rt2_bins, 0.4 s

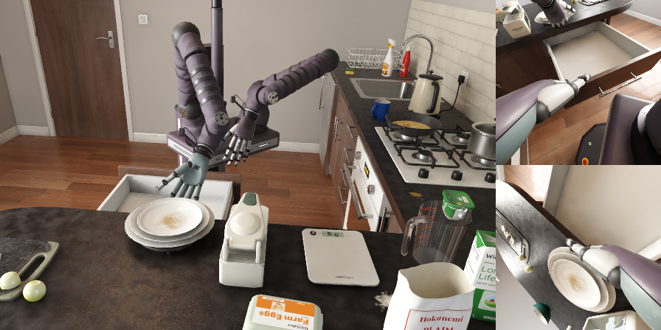R 530 -548 250, 61 -79 2, -22 -19 -96, 15, tips 77 100 97, 31 125 135, 6 134 144, -20 125 137, -45 106 117. L 240 -118 163, -43 -7 -90, -64 72 25, 15, tips 77 -100 97, 31 -125 135, 6 -133 143, -20 -126 137, -45 -106 117. Camera 1437 -1047 816, -69 58 -43, 64 77 3

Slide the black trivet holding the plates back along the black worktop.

0 157 105 128 128 128 128 223 128 128 128 128 128 128 128 128 128 128 128 128 128 128 128 128 128 128 128 128 128 223 128 128 128 128 128 128 128 128 128 128 128 128 128 128 128
